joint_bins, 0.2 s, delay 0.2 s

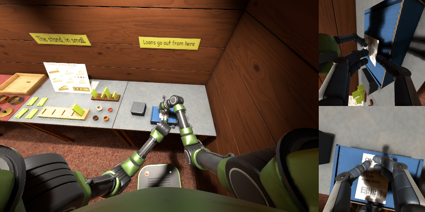R joints -9 12 89 40 -80 85, 605 -66 896, 37 4 -93, 12 -99 0, 6, tips 0 -12 145, 12 11 147, -12 11 146. L joints -45 -1 102 -12 -84 36, 503 -63 911, 86 -12 -50, -49 8 -87, 15, tips 0 17 145, 12 -15 146, -12 -16 147. Torso joints 691. Base. Head -3 56. Camera 101 -4 1686, 56 -3 -83, -6 -100 0

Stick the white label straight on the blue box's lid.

128 128 132 128 125 130 22 128 128 128 128 128 128 128 128 128 125 123 134 127 127 131 31 128 128 128 128 128 128 128 128 128 128 128 128 128 128 128
